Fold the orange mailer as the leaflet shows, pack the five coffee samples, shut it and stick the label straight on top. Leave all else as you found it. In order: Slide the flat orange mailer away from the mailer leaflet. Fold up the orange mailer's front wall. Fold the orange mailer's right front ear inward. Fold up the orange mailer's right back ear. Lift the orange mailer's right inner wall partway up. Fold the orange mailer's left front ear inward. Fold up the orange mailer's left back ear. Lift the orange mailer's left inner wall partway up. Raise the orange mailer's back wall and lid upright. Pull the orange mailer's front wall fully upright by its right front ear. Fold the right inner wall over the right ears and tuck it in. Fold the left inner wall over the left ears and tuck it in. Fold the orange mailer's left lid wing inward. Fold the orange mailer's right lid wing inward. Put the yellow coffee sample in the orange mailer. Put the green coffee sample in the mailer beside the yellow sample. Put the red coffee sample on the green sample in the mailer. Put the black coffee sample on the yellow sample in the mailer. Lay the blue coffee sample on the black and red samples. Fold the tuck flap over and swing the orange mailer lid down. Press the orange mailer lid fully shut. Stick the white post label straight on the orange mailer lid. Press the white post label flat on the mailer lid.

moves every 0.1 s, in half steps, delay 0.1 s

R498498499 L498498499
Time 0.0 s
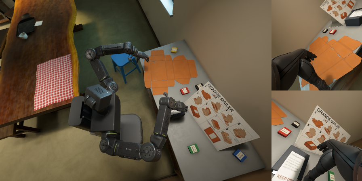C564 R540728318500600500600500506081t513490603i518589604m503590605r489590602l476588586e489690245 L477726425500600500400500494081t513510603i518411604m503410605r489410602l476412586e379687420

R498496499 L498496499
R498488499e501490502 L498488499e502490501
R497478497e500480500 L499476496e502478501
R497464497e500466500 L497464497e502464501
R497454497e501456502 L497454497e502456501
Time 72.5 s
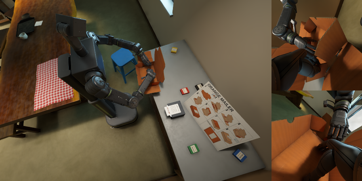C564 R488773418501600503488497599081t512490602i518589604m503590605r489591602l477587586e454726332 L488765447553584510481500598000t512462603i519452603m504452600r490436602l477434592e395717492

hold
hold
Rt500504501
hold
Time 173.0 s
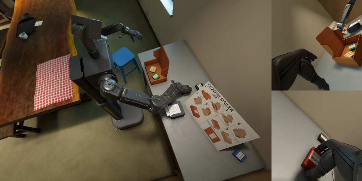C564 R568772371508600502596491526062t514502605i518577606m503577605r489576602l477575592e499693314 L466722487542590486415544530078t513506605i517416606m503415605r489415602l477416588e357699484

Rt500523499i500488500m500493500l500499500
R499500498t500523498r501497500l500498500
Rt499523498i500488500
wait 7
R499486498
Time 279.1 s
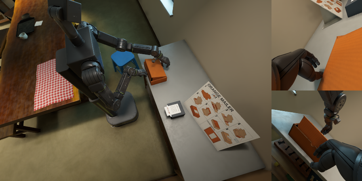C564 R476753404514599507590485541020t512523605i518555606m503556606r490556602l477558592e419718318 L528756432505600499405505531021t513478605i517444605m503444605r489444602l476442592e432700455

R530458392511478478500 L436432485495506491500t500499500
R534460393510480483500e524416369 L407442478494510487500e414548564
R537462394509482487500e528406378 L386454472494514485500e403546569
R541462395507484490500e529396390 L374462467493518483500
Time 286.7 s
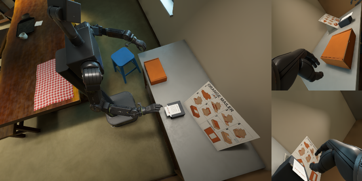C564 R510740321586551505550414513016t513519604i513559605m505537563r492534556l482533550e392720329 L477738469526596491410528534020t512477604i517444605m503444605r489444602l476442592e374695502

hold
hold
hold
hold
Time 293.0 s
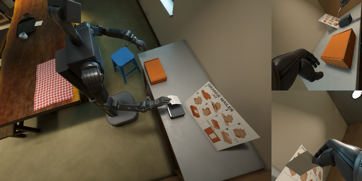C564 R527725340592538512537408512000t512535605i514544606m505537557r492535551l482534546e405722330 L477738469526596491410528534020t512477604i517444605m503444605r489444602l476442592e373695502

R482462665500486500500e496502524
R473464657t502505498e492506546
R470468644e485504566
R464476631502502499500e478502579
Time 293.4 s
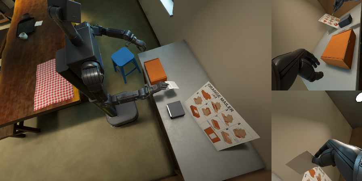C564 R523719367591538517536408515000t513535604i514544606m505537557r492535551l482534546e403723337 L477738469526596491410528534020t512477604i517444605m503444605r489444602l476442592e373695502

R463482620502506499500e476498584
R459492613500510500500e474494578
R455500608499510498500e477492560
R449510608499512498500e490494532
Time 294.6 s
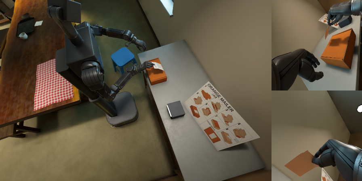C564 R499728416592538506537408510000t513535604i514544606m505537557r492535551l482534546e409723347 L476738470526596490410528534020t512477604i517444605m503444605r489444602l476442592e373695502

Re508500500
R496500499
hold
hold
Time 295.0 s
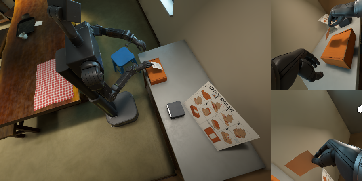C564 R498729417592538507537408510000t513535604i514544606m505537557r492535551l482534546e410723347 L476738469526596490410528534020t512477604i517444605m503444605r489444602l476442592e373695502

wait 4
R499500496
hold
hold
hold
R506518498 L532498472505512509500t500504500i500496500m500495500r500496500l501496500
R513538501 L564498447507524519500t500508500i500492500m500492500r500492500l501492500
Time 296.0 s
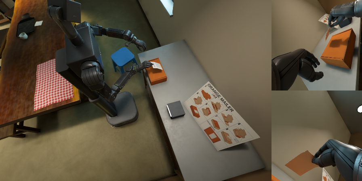C564 R498729417592538507537408510000t513535604i514544606m505537557r492535551l482534546e410723347 L477738469526596491410527534020t512477604i517444605m503444605r489444602l476442592e375696502

R510554499501500502500 L590496427509534524500
R503558497 L596496419509538526500l500496500
R488556495499500504500 L596494419511538524500
R478552494498500507500 L591494416511538524500
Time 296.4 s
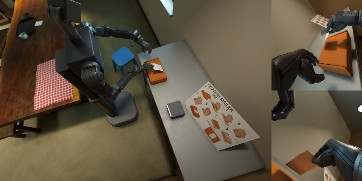C564 R499738417592538507538408510000t513535604i514544606m505537557r492535551l482534546e413723349 L491739458509599492416512552035t512485604i517436605m503437605r489436602l477434592e401698495

R473552493497500513500 L585504410510532520500
R475550492495500518500 L578518401509524516500
R481548493492500525500 L568536394505514509500
R488544493492500529500e481500499 L554546398
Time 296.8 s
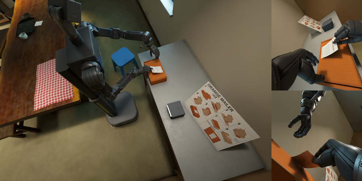C564 R495748417589546506545411512000t513535604i514544606m505537557r492535551l482534546e410723349 L506741442496600497426499567036t512485604i517436605m503436605r489436602l477434592e423696480

R493528496494500522500 L533536426
L514518463
hold
hold
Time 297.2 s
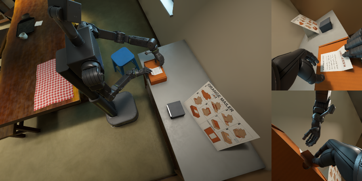C564 R494753416583556504555418515000t513535604i514544606m505537557r492535551l482534546e408723349 L512746431494600497427498569036t512485604i517436605m503436605r489436602l477434592e428696472

hold
hold
hold
hold
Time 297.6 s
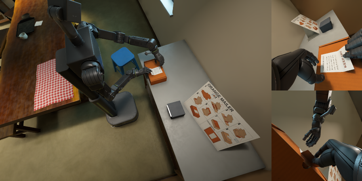C564 R494753416583556504555418515000t513535604i514544606m505537557r492535551l482534546e408723349 L512746431495600497427498568036t512485604i517436605m503436605r489436602l477434592e428697472

R500500500 L499498498
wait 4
L503510482
L507520467
L510526456
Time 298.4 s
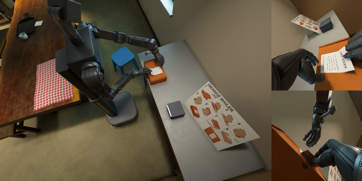C564 R494753416583556504555418515000t513535604i514544606m505537557r492535551l482534546e408723349 L512747430495600497427499568036t512485604i517436605m503436605r489436602l477434592e429697470

L508526456
L505526467
L503526481
L500524492
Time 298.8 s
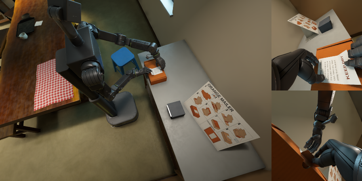C564 R494753416583556504555418515000t513535604i514544606m505537557r492535551l482534546e408723349 L514752423495600497427498568036t512485604i517436605m503436605r489436602l477434592e432697464

L499520496
L498512499
hold
hold
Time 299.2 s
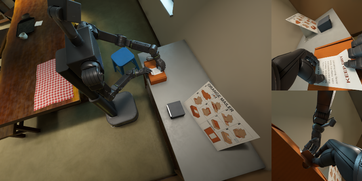C564 R494753416583556504555418515000t513535604i514544606m505537557r492535551l482534546e408723349 L515755422496600497427499568036t512485604i517436605m503437604r489436602l477434592e432698463

Rt500504499i500496499 L496506501
Rt500501500i500499500
Rt500499500i500501500 Li501500500m500498502
Rt500498500i500501500
Rt500498500i500502500
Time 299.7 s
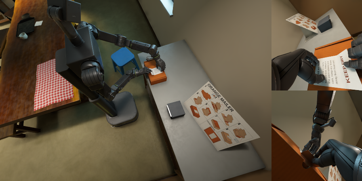C564 R494753416583556504555418515000t513533605i514544606m505537557r492535551l482534546e408723349 L515755422496600497427499568036t512485604i518436605m503437604r489436602l477434592e432698463

Rt500498500i499504500
Rt500495500i499510500m500500501r500500501l500500501 Lm500497502
Rt500492500i498515500m500500503r500500502 Li499500500
Rt499492499i499508499m500500504r500499502l500499502
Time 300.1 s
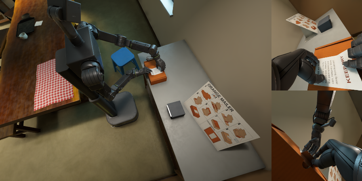C564 R494753416583556504555418515002t513528605i513550606m505537558r492535552l482534547e408723349 L515755422496600497427499568036t512485604i518436605m503437604r489436602l477434592e432698463

Rt499494499i499503499r500499502l500499502 Lm500496503
Rt499496499i500498500m500500502r500500502l500499502
Rr500500502
R494498500i500499500m500500501l500500501
R486498496t499497501 Lm500495502
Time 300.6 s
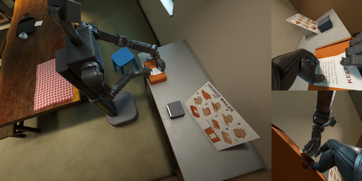C564 R494753416583556504555418515008t513524603i513553605m505536562r492534555l482533549e408723349 L515755422496600497427500568035t512485604i517436605m504438605r489436602l477434592e432698463

R475496492 Lm500494502
R462494490499500504500t499498501
R453494488500500506500
R449500487499498511500t500502500 Lm500494502
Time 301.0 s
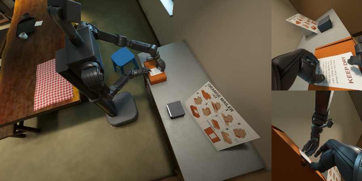C564 R489752415582558504557419515009t512523604i513552605m505536562r492534555l482533550e403723347 L514755422496600497427500568036t512485604i517436605m504437605r489436602l477434592e431698463

R446512486502494514500t500502500
R455528488506488515500t500503500 Lm500494502
R468544490510484514500
R482552495512482513500
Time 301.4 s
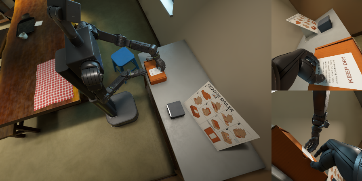C564 R480757413576564510562424516006t513526604i513552605m505536562r492534555l482533550e398722342 L514755422496600497427500568036t512485604i517436605m504437605r489436602l477434592e432698463

R493552498511484511500 L496508499m499494502
R506540500 L482508497m499494503
R516526504505494503500 L469508492m499493503
R514512504 L455510488
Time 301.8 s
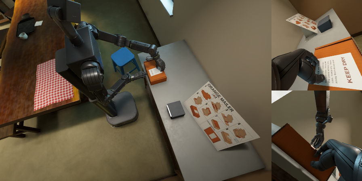C564 R481764414572567519565426517006t513526604i513552605m505536562r492534555l482533550e402723340 L513754422497600497427500568037t512485604i517436605m502434606r489436602l477434592e430699464

L449512487m501496502
L448512485
L449512487m502501501
L449512487m502503501
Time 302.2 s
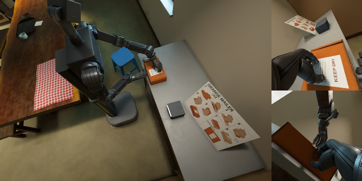C564 R482765414572567519565426517006t513526604i513552605m505536562r492534555l482533550e403723340 L505755420498600497427500568040t512485604i517436605m502430606r489436602l477434592e424703468

L449512489m502505500
L449512487m502506500
L451512489m502506500
L464510491m502506500
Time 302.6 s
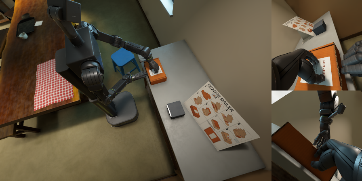C564 R482765414572567519565426517005t513526604i513552605m505536562r492534555l482533550e403723340 L498755417497600497427500568038t512485604i517436605m503434606r489436602l477434592e418706471

Ri500502501 L478510496
Lm500504501
Lm500503501
hold
Lm500502501
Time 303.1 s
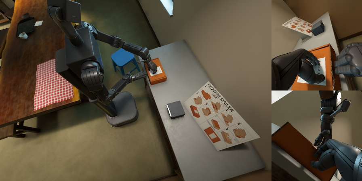C564 R482765414572567519565426517006t512526604i513552605m505536562r492534555l482533550e403723340 L495755417496600496427500568036t512485604i517436605m504438605r489436602l477434592e417706471

Ri499502500 Lm500501501
R497496497t500498500i499505500 L497504503t500503500i500497500m500497501r500497500l500497500
R477480477499498502500t500492500i499512500 L495482504t500508500i500492500m500490501r500492500l500491500
R460464455497494505500t500487500i499519499e457490435 L493456510502498501500t500509500i500491500m500487501r500491500l500491500
R473448427496488507500t500483500i500519499e466482401 L485442535499492496500m499488500
R501440408496484509500t500486500i500512500e485476386 L473446566497486490500m499496499
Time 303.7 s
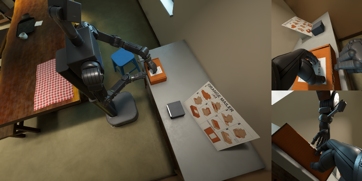C564 R478761409570569520566427519022t512517605i512566605m505537562r492534555l482533550e397721331 L495751418496600497427499568052t512493604i517429605m504427606r489428602l477425592e416705475

R525436397494480510500i500504501e501470384 L463458591494482485500m500501499
R535436397494478510500e513462382 L461466604493480483500
R538434398494478510500e532452377 L460470609491478484500
R538434398494478510500e564436364 L458470609491478484500
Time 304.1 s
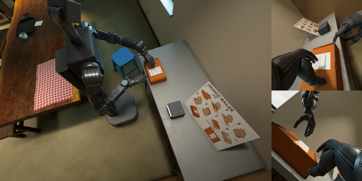C564 R482751392562574526568433530037t512506605i512573606m505537562r492534555l482533550e399715310 L490744433505600494420508559055t512495604i517427605m504427605r489426602l477425592e402704487

R538434398495478512500e583418358 L458470609493478483500
R538434398495480512500 L458470609493478483500
R538436398495480512500 L460472609493476483500
R533440403495482512500 L458472609493476483500
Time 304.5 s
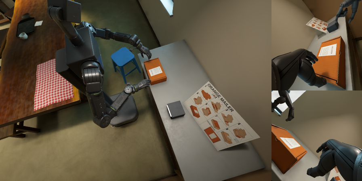C564 R488740374553579531568439541037t512506604i512573606m505537562r492534555l482533550e413698286 L483739452516598491414519548055t512495604i517427605m504427605r489426602l477425592e386699499

R523458433496486507500 L458472611493478483500
R512476468 L461472604493480483500
L471480575495486489500
L484490538498492494500
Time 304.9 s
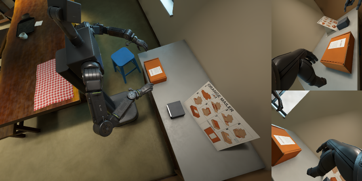C564 R492733364547582533567443547037t512506604i512573606m505537562r492534555l482533550e419686277 L477734471528596489411530535055t512495604i517427605m504427605r489426602l477425592e373690506

hold
hold
L499498498
R498500499
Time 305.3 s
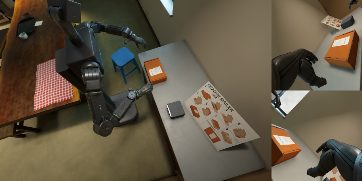C564 R492733364547582533567443547037t512506604i512573606m505537562r492534555l482533550e419686277 L476733473529595490411531533055t512495604i517427605m504427605r489426602l477425592e372689507

hold
hold
hold
hold
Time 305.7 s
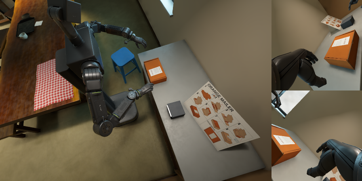C564 R492733364547582533567443547037t512506604i512573606m505537562r492534555l482533550e419686277 L476733473529595490411531533055t512495604i517427605m504427605r489426602l477425592e372689507

hold
hold
hold
hold
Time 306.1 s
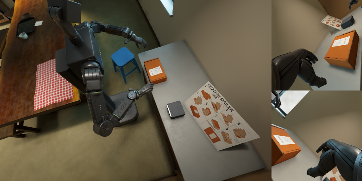C564 R492733364547582533567443547037t512506604i512573606m505537562r492534555l482533550e419686277 L476733473529595490411531533055t512495604i517427605m504427605r489426602l477425592e372689507

hold
hold
hold
hold
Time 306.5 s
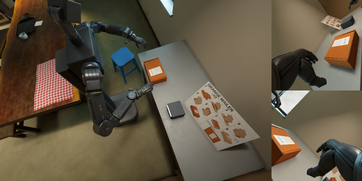C564 R492733364547582533567443547037t512506604i512573606m505537562r492534555l482533550e419686277 L476733473529595490411531533055t512495604i517427605m504427605r489426602l477425592e372689507

done
